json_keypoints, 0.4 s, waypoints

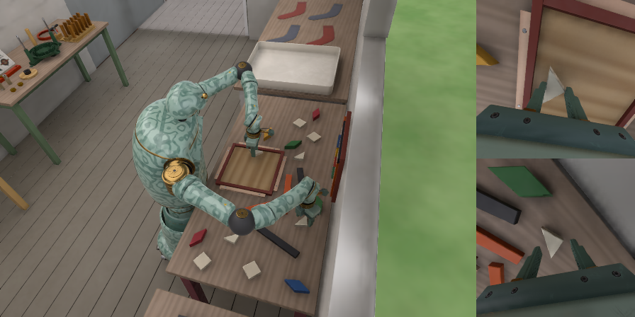R 591 -302 47, 0 0 -100, 61 -80 0, 56. L 406 106 49, -1 1 -100, -33 -95 0, 37. Base. Camera 400 -1021 1242, -5 67 -74, 100 -3 -9
{"right": {"points": [590.7, -301.3, 167.2, 567.8, -271.3, 47.0, 614.0, -331.9, 47.3]}, "left": {"points": [407.6, 105.4, 169.3, 397.2, 79.2, 49.3, 415.7, 132.9, 49.4]}, "base": [0.0, 0.0, 0.000]}

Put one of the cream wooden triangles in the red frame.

{"right": {"points": [589.9, -300.5, 146.5, 566.7, -270.7, 26.4, 613.4, -330.9, 26.6]}, "left": {"points": [407.5, 106.2, 154.5, 398.3, 82.7, 34.5, 414.9, 130.8, 34.6]}, "base": [-0.1, -0.2, 0.000]}
